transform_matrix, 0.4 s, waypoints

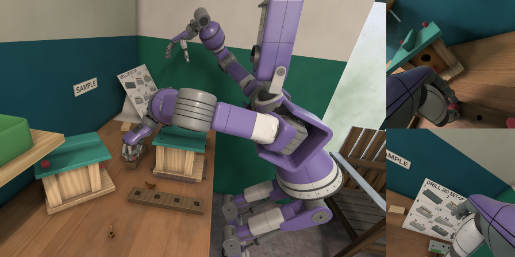R 527 -304 365, 0 0 -100, 97 -26 0, 96, tips 15 -12 123, 21 106 124, 4 106 125, -13 107 122. L 586 148 51, 0 0 -100, -70 -71 0, 10, tips 15 -34 124, 24 -59 126, 6 -59 125, -10 -40 64. Base. Camera 325 761 516, 6 -89 -45, -99 -13 11
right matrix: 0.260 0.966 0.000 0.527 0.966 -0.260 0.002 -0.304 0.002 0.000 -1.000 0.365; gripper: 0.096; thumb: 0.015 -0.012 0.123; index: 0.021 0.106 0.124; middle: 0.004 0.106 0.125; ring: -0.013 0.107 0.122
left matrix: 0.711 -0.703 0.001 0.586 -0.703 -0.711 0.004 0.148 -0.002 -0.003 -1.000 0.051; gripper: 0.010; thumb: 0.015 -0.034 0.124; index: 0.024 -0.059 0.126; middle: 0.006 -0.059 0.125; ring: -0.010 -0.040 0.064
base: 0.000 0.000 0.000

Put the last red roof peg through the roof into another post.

right matrix: 0.260 0.966 0.000 0.528 0.966 -0.260 0.002 -0.303 0.002 0.000 -1.000 0.366
left matrix: 0.711 -0.703 0.001 0.586 -0.703 -0.711 0.004 0.148 -0.002 -0.003 -1.000 0.071; gripper: 0.000; thumb: 0.016 -0.048 0.119; index: 0.022 -0.051 0.123; middle: 0.006 -0.052 0.122; ring: -0.010 -0.040 0.060
